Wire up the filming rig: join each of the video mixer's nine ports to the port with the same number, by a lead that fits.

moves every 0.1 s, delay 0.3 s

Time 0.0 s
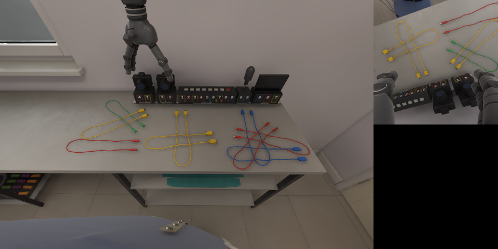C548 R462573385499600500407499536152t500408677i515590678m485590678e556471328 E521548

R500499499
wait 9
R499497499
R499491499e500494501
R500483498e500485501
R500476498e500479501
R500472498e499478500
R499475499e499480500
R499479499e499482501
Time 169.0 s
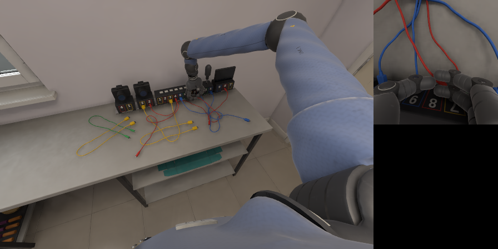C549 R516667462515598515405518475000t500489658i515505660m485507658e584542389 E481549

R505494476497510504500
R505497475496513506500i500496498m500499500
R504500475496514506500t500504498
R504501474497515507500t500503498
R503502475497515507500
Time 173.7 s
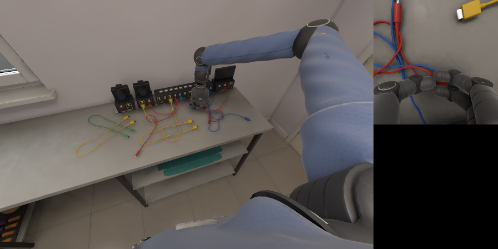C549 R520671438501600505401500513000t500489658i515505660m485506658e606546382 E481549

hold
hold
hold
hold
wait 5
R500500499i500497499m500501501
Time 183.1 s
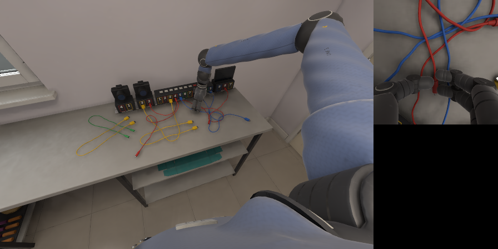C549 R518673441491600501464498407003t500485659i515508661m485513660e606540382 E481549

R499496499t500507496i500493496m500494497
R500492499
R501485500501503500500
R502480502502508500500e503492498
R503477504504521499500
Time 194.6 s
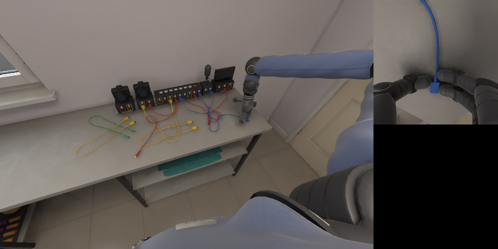C549 R594676416514599496553496585012t500480659i515511659m485517660e653550350 E481549

hold
Ri500495500
Rt500504498i500499499m500498499
Rt500507497i500498498m500496498
Rt500510496i500496497m500494497
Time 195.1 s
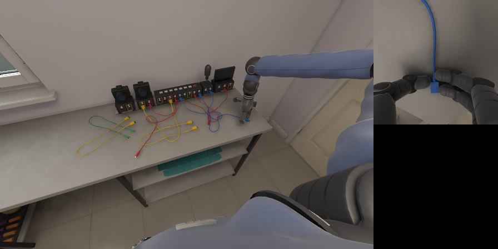C549 R594676416513599496553496585010t500479659i515506660m485517660e654550350 E481549

Rt500509496
R499498499500498500500i500495498
R499495499500494500500
R500492499500492500500m500493497
R500489498500491500500t500506497i500496498m500495498e500495499
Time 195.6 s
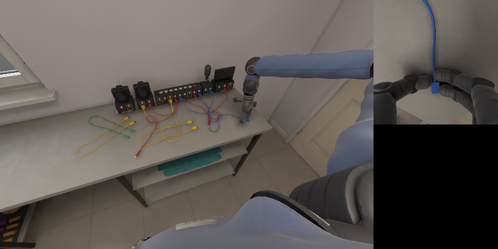C549 R594676416514599496552497585008t500482658i515507659m485517660e653550350 E481549

R499491498500493500500i500495498
R499494499500496500500
hold
hold
hold
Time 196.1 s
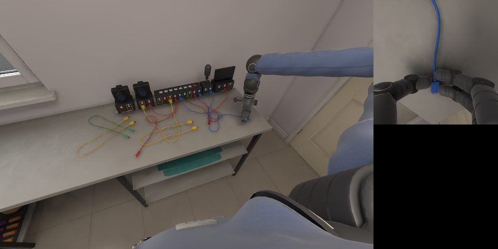C549 R594673416514599498541497591007t500482659i515507661m485516659e654547349 E481549

R499495498
R499491499500499500500
R497482502500495500500
R495474506500487499500
R491468511501474499500
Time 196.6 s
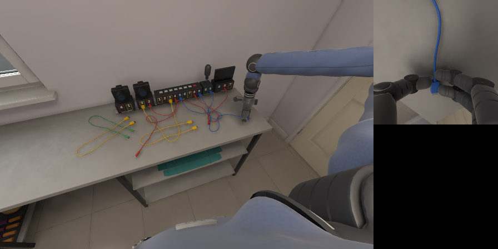C549 R594671416514599497539497592007t500482659i515507661m485516659e654547349 E481549

R487468516501462499500e496488503
R483477523500457499500e494489506
R480487529500456500500t500507496i500494496m500494498e490493510
R479496533501456500500t500508496i500493496e490496510
R479499534502456500500e491498509
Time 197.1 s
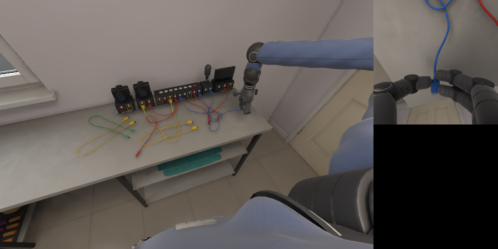C549 R589658424514599506488495599007t500482659i515507661m485516659e653542350 E481549

R479500533502456500500e489499510
R479499532501456501500t500509496m500494497e489499510
R479499532501455501500e489500510
R480500534502455502500e488500511
R482503533501457502500e485501513
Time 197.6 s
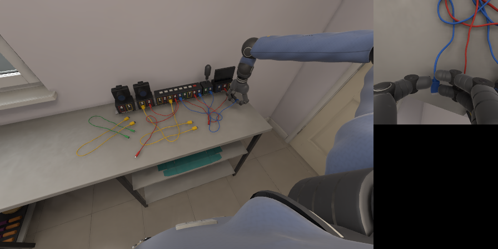C549 R578657442504599516420494559007t500482659i515507661m485515660e647539356 E481549

R484504534501458502500e481501516
R485506534501464502500e475503520
R487507534501472501500e471504522
R489509532501483501500e469504522
R490508529e471507520
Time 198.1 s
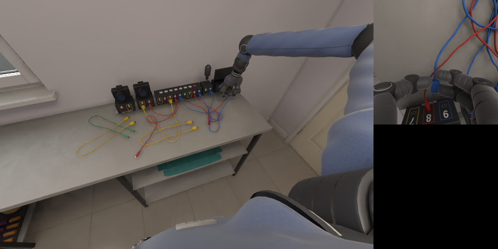C549 R568660461489598514401491486007t500482659i515507661m485515660e636539364 E481549

R492507521
R495505510
R498502503
R499499500
hold
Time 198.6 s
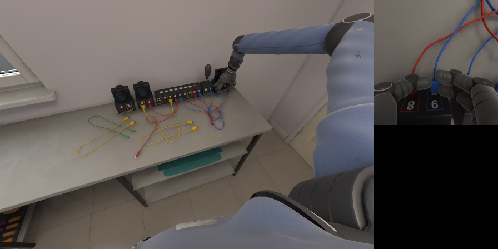C549 R564665474486598513405490471007t500482659i515507661m485515660e625541372 E481549

hold
R498499502502499497500
R498501504503497495500
R497502504502498496500
R498502503
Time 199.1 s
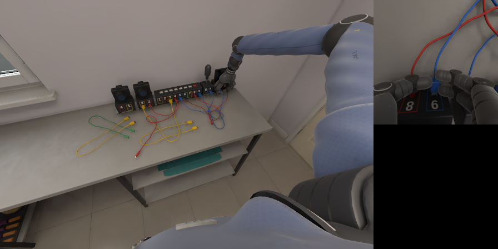C549 R564665475487598514405492471007t500482659i515507661m485515660e623541373 E481549

R499501502500500499500
R499500502
R499499502
R498498503
hold
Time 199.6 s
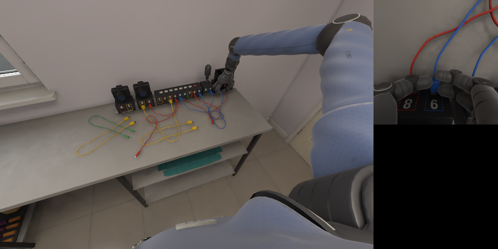C549 R563667478491598515405496469007t500482659i515507661m485515660e620541375 E481549

hold
Rt500511494i500490495m500491497
Rt500517489i500485491m500486493
Rt500522485i500481488m500482491
hold
R498498503t500523485
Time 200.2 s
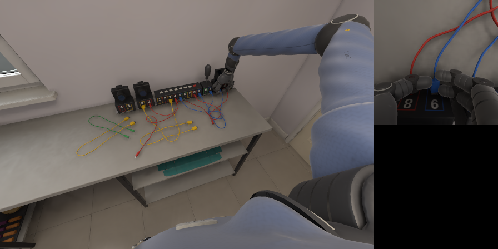C549 R563667478491598515405496469007t500482659i515507661m485515660e620541375 E481549

Rt500523484m500482490
R497498505i500481487m500481490
R496498508
R495498510
R494498512
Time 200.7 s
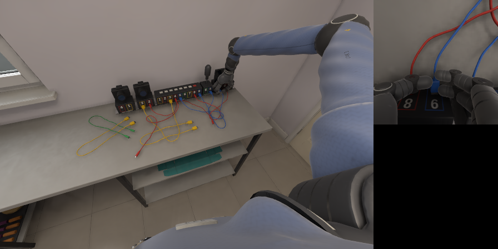C549 R563667478491598515405496469006t500482660i515507661m485515659e620541376 E481549

R495497512
R495497511
R496498508
R498498502
R499499500
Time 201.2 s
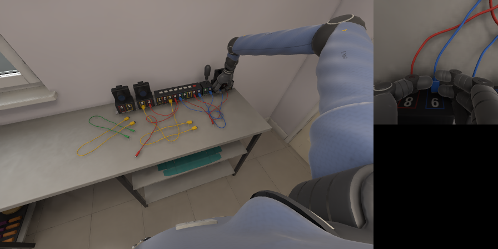C549 R562667481491598515405496469006t500482660i515507661m485515660e617542378 E481549

R499499499
hold
R498499499
hold
hold
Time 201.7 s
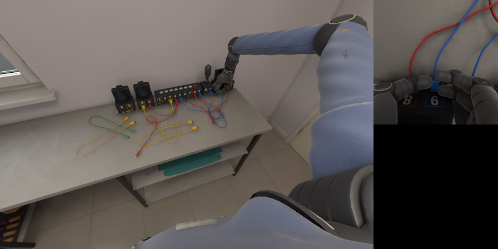C549 R563667479491598515405496469006t500482660i515507661m485515660e619541376 E481549

Rt500521486i500483489m500484491
Rt500512492i500494494m500492496
Rt500501497i500507498m500501499
Rt500497499i500512499m500504500
Ri500512500m500505501
Rt500497500
Rt500497500i500503501m500502501
hold
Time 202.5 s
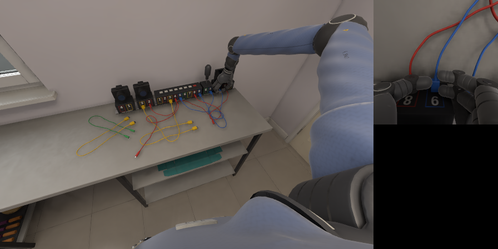C549 R563667479491598515405496469014t500481658i515517660m485518659e619541376 E481549

R500499499i500499500
Rt500499501
R500499499
hold
R500496498
R501490497t500499501
R503484490500496501500t500500501e506492496
R506477480499490500500t500501500
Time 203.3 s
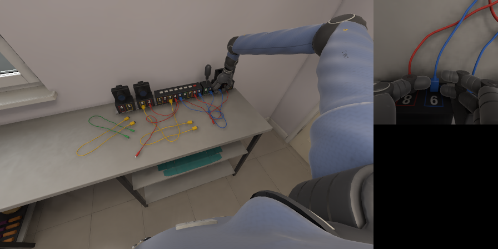C549 R563667479491598515405497469018t500479658i515519660m485520660e619541376 E481549

R506477471498479500500
R504481466497466500500
R499490464496458499500e507495495
R491495464496455498500e503505499
R485498464497454498500e497506503
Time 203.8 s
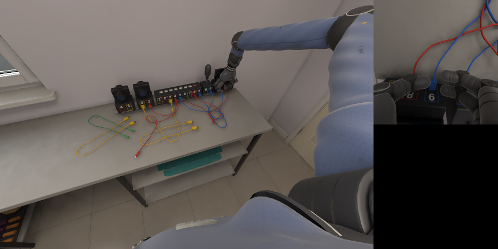C549 R565658470488599512414496448018t500479659i515519660m485520660e627534370 E481549

R483500463497454497500e492500505
R483499463497454497500e487492507
R483498463498454497500e486488507
R483499463498455497500e485487507
R483499463499455497500e486487506
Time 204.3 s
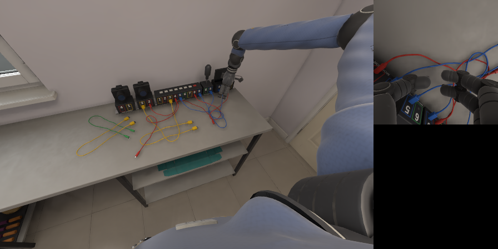C549 R559657451489599497480495402018t500479659i515519660m485520660e627532369 E481549

R484500463500455497500e490496505
R483499463500454497500e494502504
R484500462501455497500
R484500463501456497500
R484504463502455498500
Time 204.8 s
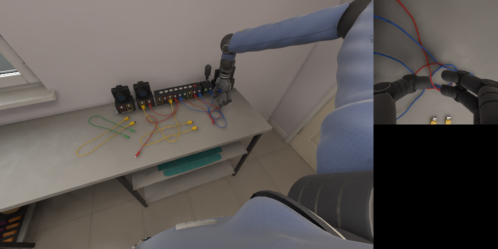C549 R550657430502600493566494426018t500479659i515519660m485520660e624527371 E481549

R484510465502455498500
R487513469502459499500e503513501
R490514475501466500500e505516500
R494511483501477500500
hold
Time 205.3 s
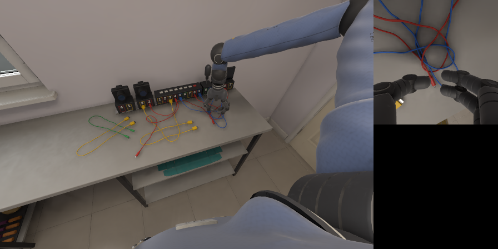C549 R543662412509600502600491497018t500479659i515519660m485520660e623526372 E481549

R498498497500498500500
hold
hold
R499513499e506521501
R498527498e503532504
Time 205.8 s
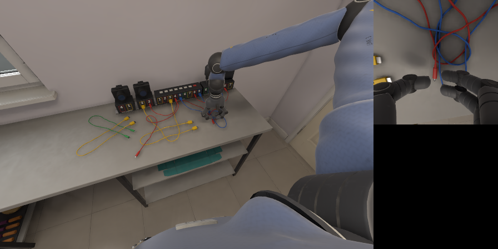C549 R541664408508600505598491517018t500479659i515519660m485520660e623528371 E481549

R499529498
R499518499500500501500
R499507498
hold
hold
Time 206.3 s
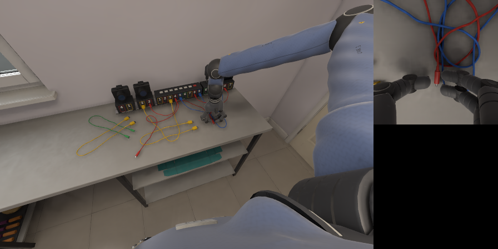C549 R541674408508600505598491517018t500479659i515519660m485520660e623537373 E481549

hold
R499499499t500504500i500496500m500495500
Rt500505500i500495500
Rm500495500
Rt500504500i500495500m500495500
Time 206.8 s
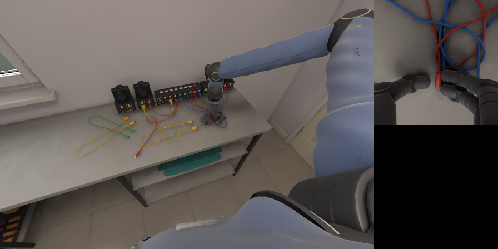C549 R541675408507600505598492517018t500479659i515519660m485520660e624538373 E481549

Rt500503500i500495500m500495500
Rt500504500i500495500m500495500
Rt500500499i500499499m500499499
R499499499t500503497i500497498m500497498
Ri500496498m500496498
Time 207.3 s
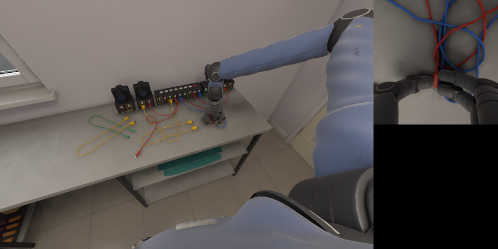C549 R541675408507600505598492517005t500485659i515513660m485512661e624538373 E481549

R498496496500502500500t500504498
R496493493500505500500
R494492490500510501500t500505498m500496498
R493494488500516501500t500506497i500496498m500495498
R493497487500519501500
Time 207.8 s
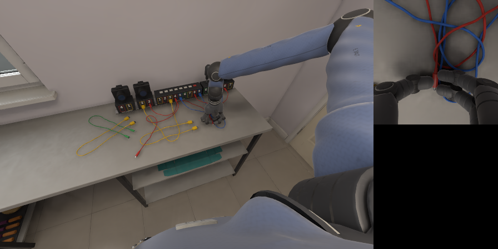C549 R540674407507600504599492514005t500485659i515512660m485512660e624537373 E481549

R493499487500519502500
R493498487501519502500t500507496i500494497m500494497
R493498487501519502500e502504499
R493500487500519502500e500504500
R493502487500519502500t500508495m500493496
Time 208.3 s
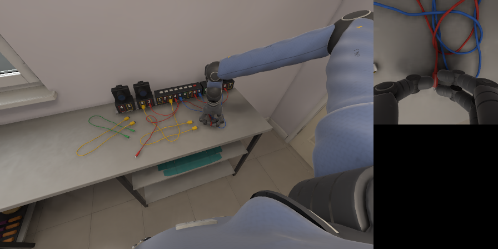C549 R537673401505600502599495485004t500485659i515512660m485512661e625539372 E481549

R494504489501513501500
R496504492501506501500
R497502495500502500500
R498500498500501500500
R499499499
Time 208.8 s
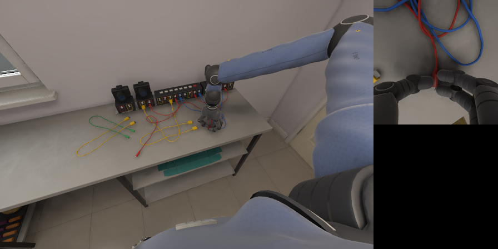C549 R534675396504600502590498457004t500485659i515512660m485512661e625542373 E481549

hold
hold
hold
hold
R500500499
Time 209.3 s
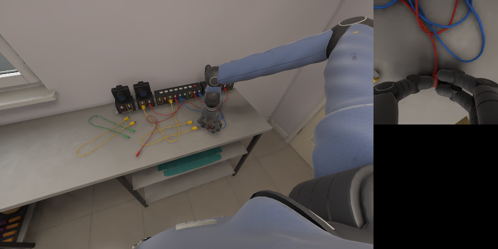C549 R533676395503600502589498455004t500485659i515512660m485512660e625542373 E481549

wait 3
Rt500504498i500497499m500496499
Rt500500501i500499500m500499500
Rt500498500i500502500m500502500
Rt500497500i500503500m500503500
Rt500495500i500505500m500505500
Rt500495500i500505500m500506500
Rt500497500
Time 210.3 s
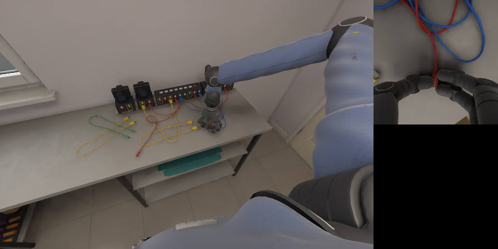C549 R534676395503600502589498455007t500484659i515513660m485513660e625542373 E481549

Rt500500499
Rm500501500
Rt500501500
hold
hold
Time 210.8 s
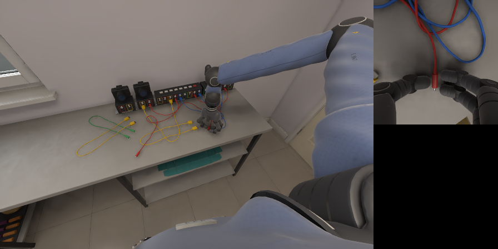C549 R534676395503600502589498455016t500480659i515518660m485518661e625542373 E481549

R500499500499500501500
R501499503496500503500
R503500506494500504500
R504500507493500504500
R502500505495500504500
R500499502
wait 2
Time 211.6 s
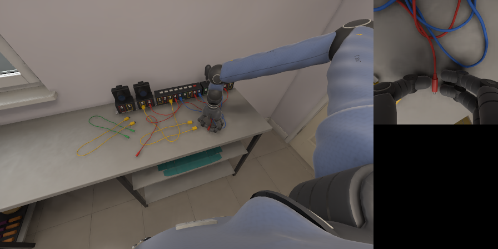C549 R535677398498600493589499455015t500480659i515518660m485518661e628544370 E481549

Rt500505500i500496501m500494500
hold
Rt500505500i500496501
Rt500504499i500495500
Rt500498499i500495500m500500499
Ri500495500
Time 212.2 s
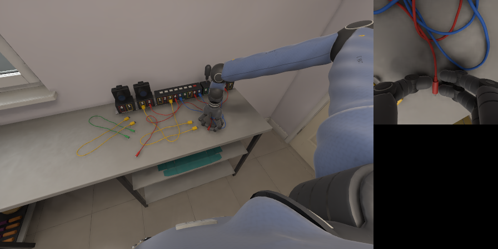C549 R535677398496600493589500455008t500484659i515515660m485514661e629544370 E481549

Rt500498500i500495500
Ri500495500
Ri500495500
R499499499499500500500t500503499i500499499m500498499
Rt500506497i500498498m500496498
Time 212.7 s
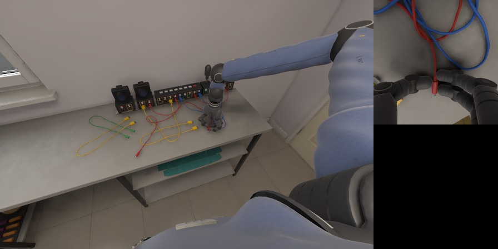C549 R535677398496600493589500455007t500483659i515509660m485514660e629544370 E481549

Rt500509496i500496497m500494497
R500497499m500494497
R500494499
R498487499501503500500i500494497
R494477500501507500500m500494498
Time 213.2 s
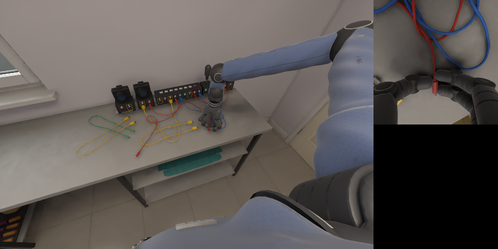C549 R535677398496600492589500455004t500485658i515508659m485513660e629544370 E481549

R488466503501517501500e505488496
R481458505502530502500e503486496
R471462508503540502500e497490501
R460477512503542502500e483497511
R453491515503542502500e470503519
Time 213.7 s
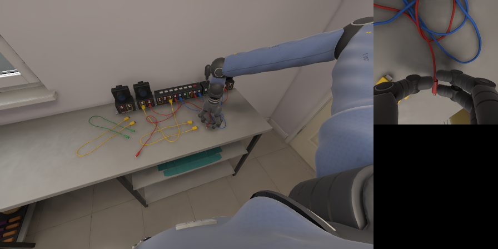C549 R531665399494600494579502439003t500485658i515509660m485512660e630538368 E481549

R451498516503541501500t500505498i500495498m500496498e461505523
R451499515504540501500t500503499i500497499m500498499e457504523
R451499515505541500500e450504524
R451498515505541500500e446505523
R450499515504542499500e437506523
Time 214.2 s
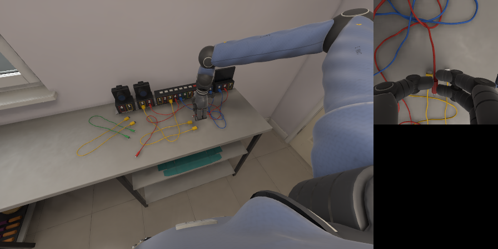C549 R509658407491599506515507401003t500485658i515509661m485512660e613538378 E481549

R449500516504543498500e429505522
R448499518505543498500e426503518
R452501519504541498500e425500513
R460504523503538497500e427487507
R471504529503533497500e430478502
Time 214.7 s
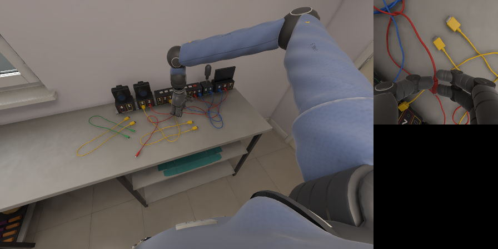C549 R483658417502599515442514419004t500485659i515509661m485512660e578540390 E481549

R480505532503525498500e444480498
R486506532502515499500e461493498
R490507530501507500500
R492508524
R495508515
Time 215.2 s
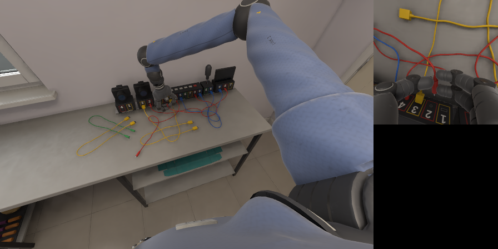C549 R467660431516598514408519466004t500485659i515509661m485512660e547531391 E481549

R498504507
R500501502
R500499499
hold
hold
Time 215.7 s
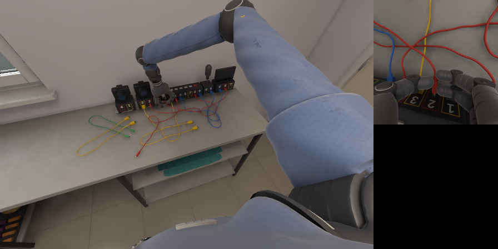C549 R464665441516598513407519469004t500485659i515509661m485512660e542535391 E481549

R499501500502501500500
R498504502503502500500
R498505503502502500500
R499503504
R499501503
